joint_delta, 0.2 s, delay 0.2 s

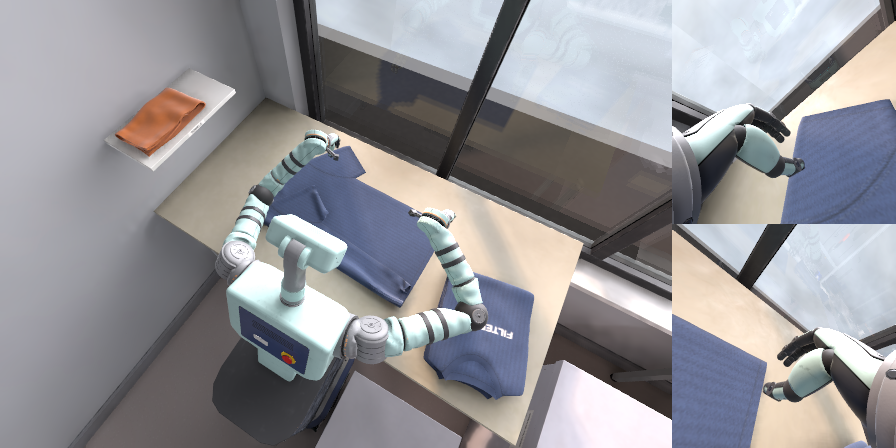R joints 79 69 -35 110 92 -122 111, 628 -274 82, 6 -3 -100, 93 -37 6, 36, tips 12 15 104, 18 63 105, 4 63 105. L joints 80 41 -18 83 67 -111 69, 735 225 82, 10 1 -100, -99 -10 -10, 36, tips 12 -15 104, 17 -64 105, 4 -64 105. Torso joints 88. Base. Camera -6 -250 1151, 38 25 -89, 50 -87 -3

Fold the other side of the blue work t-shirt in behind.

R499505501508504498506501t500500500 L497503502510504494506501t500500500i500500500m500500500 B523500500
